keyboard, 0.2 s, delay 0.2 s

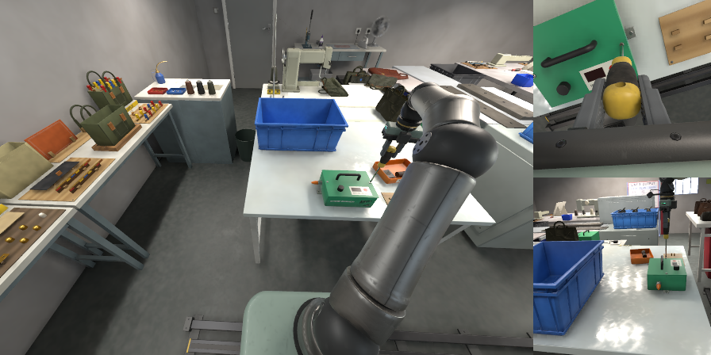R 486 445 559, 1 100 0, 96 -1 -29, 31. Base. Camera 704, 0 72 69, 100 0 0

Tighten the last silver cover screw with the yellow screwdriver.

> d1 q26 x9
